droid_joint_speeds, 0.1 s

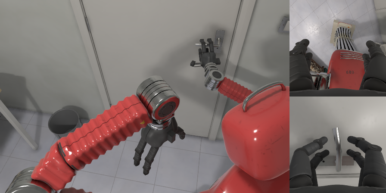R joints 29 34 -28 94 140 57 -104, 694 -422 1020, 86 -50 0, 0 0 100, 45, tips 18 -31 147, 18 30 146, -18 30 146, -18 -30 146. L joints 131 45 -77 130 -42 101 14, 247 156 1253, 0 0 -100, 20 -98 0, 126, tips 18 74 147, 18 -74 147, -18 -74 147, -18 74 147. Torso joints 464. Camera -46 340 1931, 55 -29 -78, -54 -84 -7

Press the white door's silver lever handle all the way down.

[0.14, -0.06, -0.01, -0.38, -0.08, -0.23, 0.14, 0.64, 0.000, 0.000, 0.000, 0.000, 0.000, 0.000, 0.000, 0.000, 0.000, 0.000, 0.000, 0.000, 0.00, 0.00, 0.00, 0.00, 0.00, 0.00, 0.00, 0.00, 0.000, 0.000, 0.000, 0.000, 0.000, 0.000, 0.000, 0.000, 0.000, 0.000, 0.000, 0.000, 0.000]
